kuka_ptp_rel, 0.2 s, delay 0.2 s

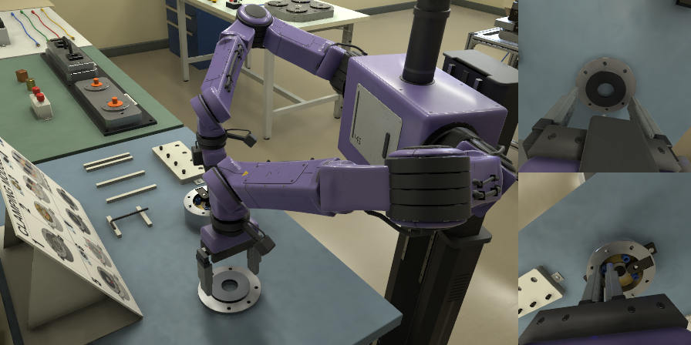R joints 115 39 61 111 -51 -85 90, 455 -127 55, 0 0 -100, 0 100 0, 11. L joints 122 37 50 109 -49 -77 10, 472 156 45, 1 0 -100, -95 -33 -1, 92. Torso joints 705. Base. Camera 593 786 680, -22 -82 -53, -97 25 2

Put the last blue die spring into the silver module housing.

R: PTP_REL {A1 1.58, A2 0.10, A3 0.31, A4 0.11, A5 1.97, A6 -1.21, A7 0.12}
R: GRIP(20.6)
L: PTP_REL {A1 -1.16, A2 -0.66, A3 -0.52, A4 -0.31, A5 -1.42, A6 1.57, A7 -0.05}
